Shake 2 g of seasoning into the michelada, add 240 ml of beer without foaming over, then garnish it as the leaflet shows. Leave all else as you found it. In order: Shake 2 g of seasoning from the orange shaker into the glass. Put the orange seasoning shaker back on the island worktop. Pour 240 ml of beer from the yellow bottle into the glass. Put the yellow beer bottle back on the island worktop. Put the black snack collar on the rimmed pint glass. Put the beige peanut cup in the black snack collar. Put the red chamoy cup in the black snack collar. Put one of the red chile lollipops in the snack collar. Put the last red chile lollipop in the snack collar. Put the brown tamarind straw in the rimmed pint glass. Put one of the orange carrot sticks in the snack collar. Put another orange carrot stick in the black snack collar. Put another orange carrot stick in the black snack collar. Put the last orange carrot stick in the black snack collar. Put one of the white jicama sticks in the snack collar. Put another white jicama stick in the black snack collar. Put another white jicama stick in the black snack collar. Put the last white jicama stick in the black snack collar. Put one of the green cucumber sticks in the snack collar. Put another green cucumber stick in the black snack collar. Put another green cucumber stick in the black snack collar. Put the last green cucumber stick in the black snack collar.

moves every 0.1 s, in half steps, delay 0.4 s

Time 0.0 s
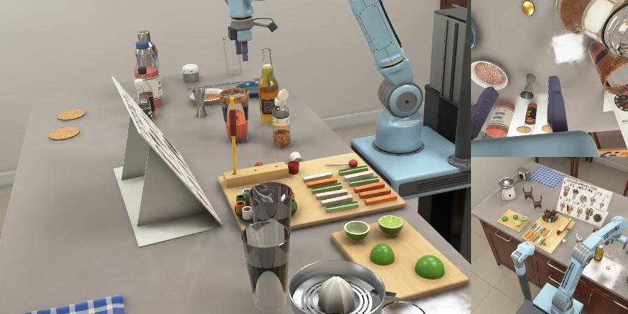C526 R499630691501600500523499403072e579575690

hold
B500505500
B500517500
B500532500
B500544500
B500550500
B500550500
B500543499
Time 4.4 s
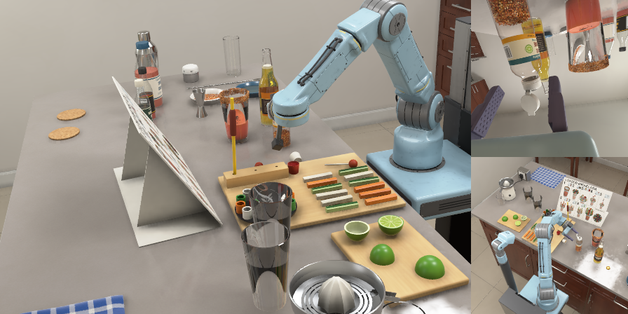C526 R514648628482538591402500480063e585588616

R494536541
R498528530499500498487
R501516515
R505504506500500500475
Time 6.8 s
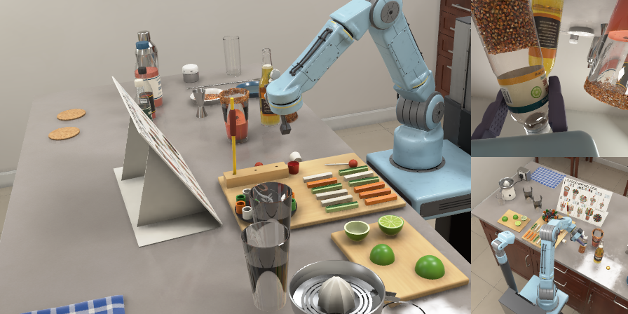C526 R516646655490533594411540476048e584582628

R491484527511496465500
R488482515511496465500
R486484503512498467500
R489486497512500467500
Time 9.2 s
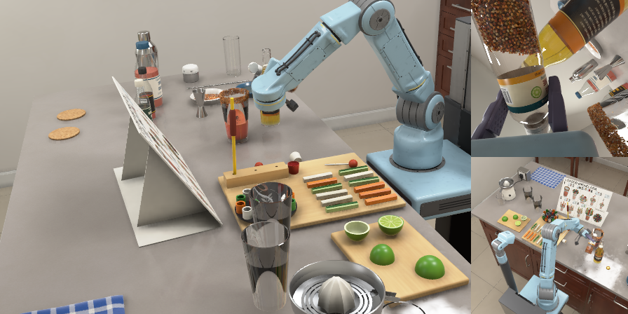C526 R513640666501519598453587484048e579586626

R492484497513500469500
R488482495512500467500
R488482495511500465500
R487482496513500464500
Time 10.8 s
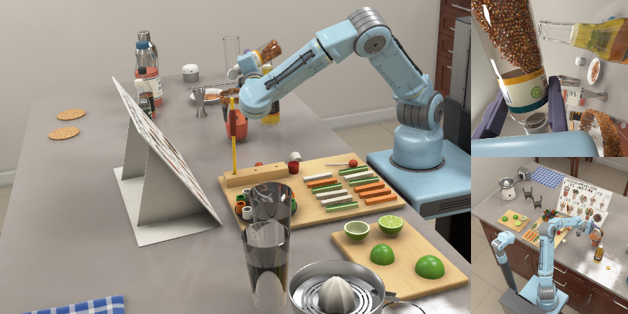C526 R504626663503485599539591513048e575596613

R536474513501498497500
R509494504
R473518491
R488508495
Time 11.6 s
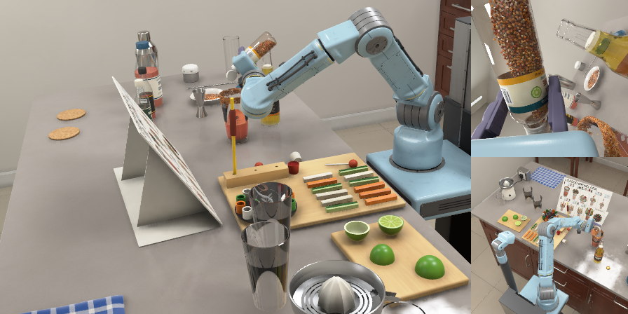C526 R505622663499479598552584518048e576595612

R527480509
R511492503498500501500
R469522489
R469526489498502505500
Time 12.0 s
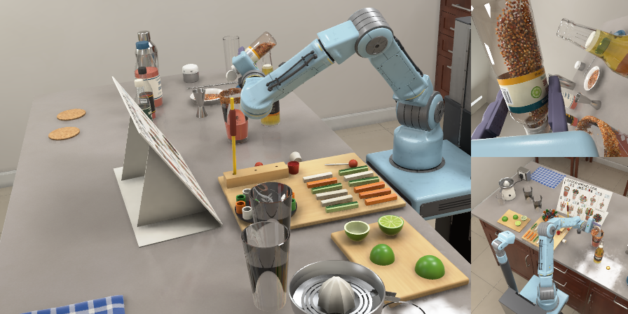C526 R505622664499479598552584518048e576595612

R497514499495500516500
R512510505490498525500
R514514506489500531500
R516516505488502533500
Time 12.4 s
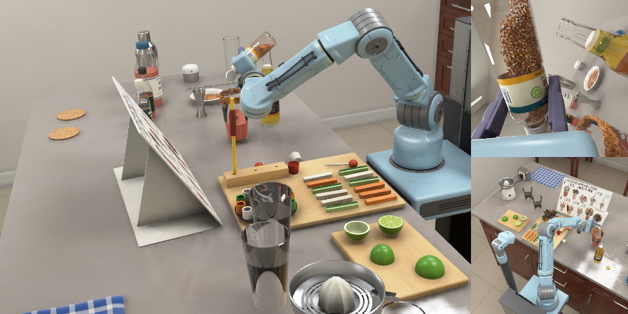C526 R502625662500480598550585517048e574597611

R514516506486500534500e502484521
R512518505486500534500e500484522
R510520506487500536500e500488518
R508520503488500533500e502490517
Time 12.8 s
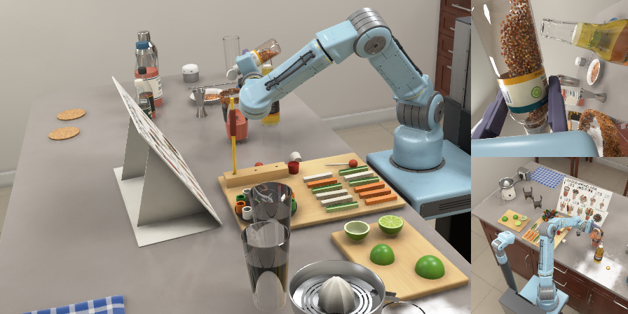C526 R505627664504488599530595510048e575595614

R510518502488500533500
R511518503486500534500
R512520505486500534500
R512518505488500533500
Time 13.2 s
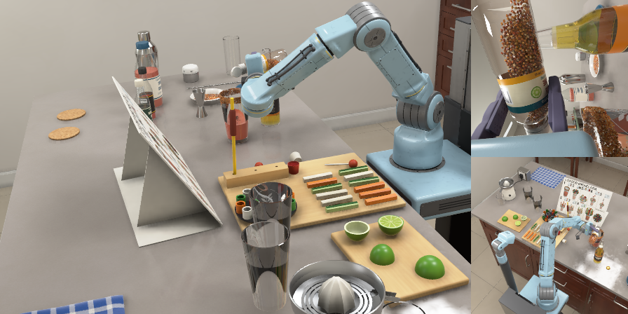C526 R507632664505498600505600501048e575592618

R513518504489500535500
R513518504488500533500
R512516505487500531500
R509512504490500525500
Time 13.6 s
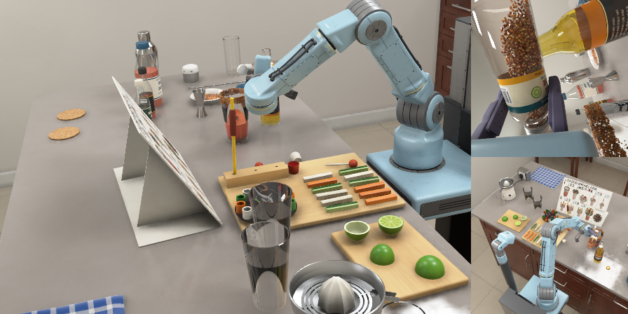C526 R510636665504510599475597492048e577589622

R507508501493500517500
R503504501496500509500
hold
R500500500
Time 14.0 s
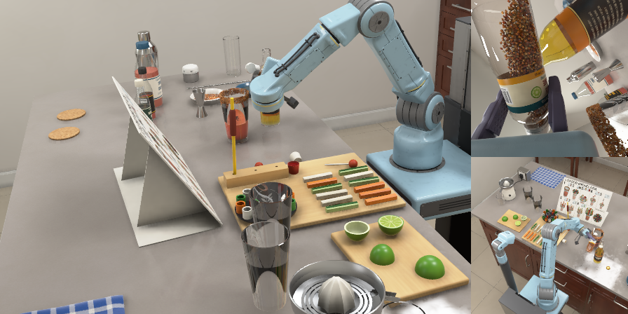C526 R513639666501517599457589485048e579586626

hold
hold
hold
hold
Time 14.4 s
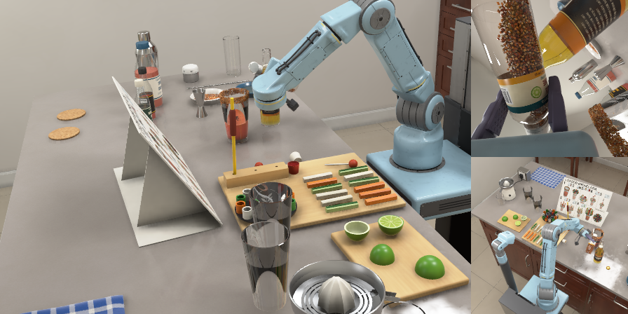C526 R513640666501519598453587483048e580585627

hold
hold
R497496499503500492500
R495492498505500484500
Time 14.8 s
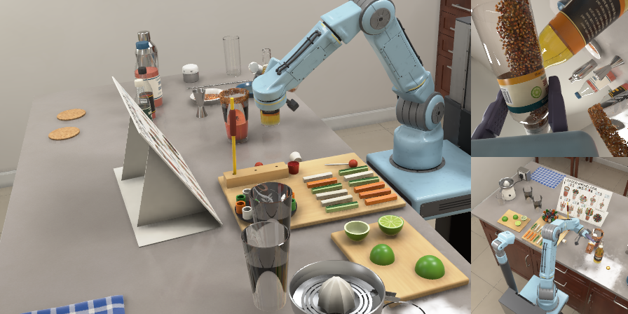C526 R513640666500519598453587483048e580585627

R491488496510500477500
R489484497513500469500
R487482496514500466500
R487480496514500466500
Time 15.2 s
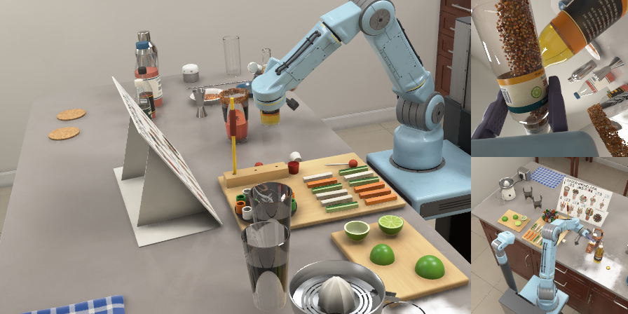C526 R512639666502517598458590485048e579586626

R488480495513500464500
R488480495513500464500
R489480497514500466500
R489480497514500466500
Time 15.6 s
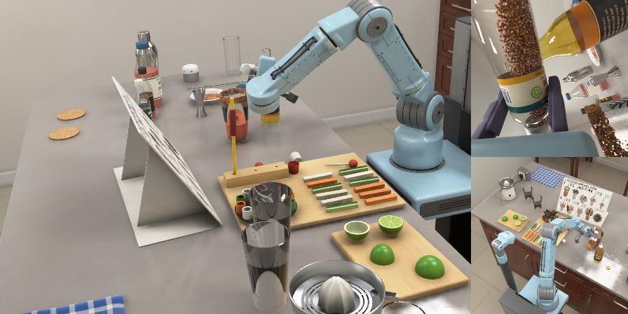C526 R509635665505506600485599495048e577590621

R492480497511500465500
R491480496512500467500
R488480495514500466500
R486482494514500466500
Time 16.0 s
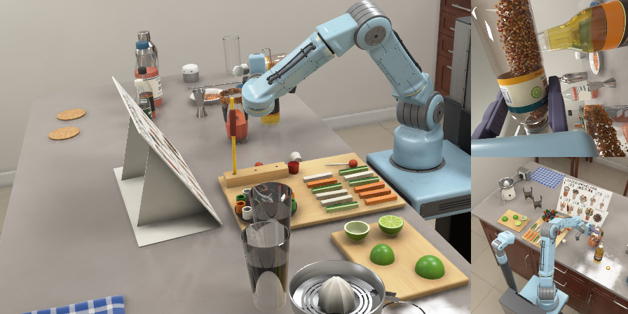C526 R507630664505496600511599504048e575593617

R486484494514500466500
R486486494512500467500e496506493
R489490497509500473500
R496490500506500481500
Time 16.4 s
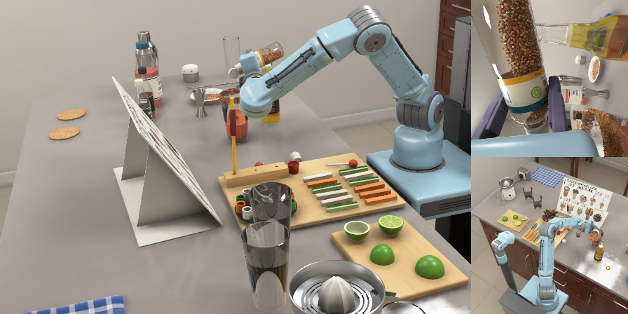C526 R505627663503487599534593511048e575595614

R519480506
R535472511
R509492504
R475520490
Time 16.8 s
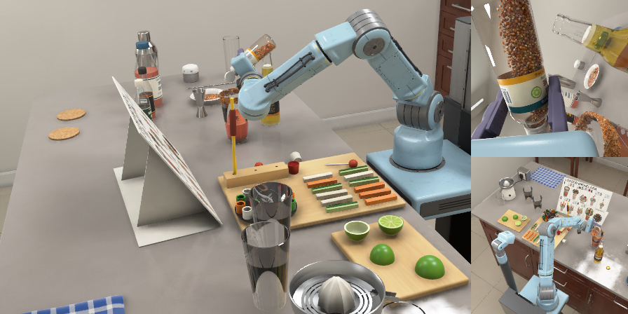C526 R502624663500480598552584517048e574596612

R489508497502500499500
R525482510
R512492505
R475518490
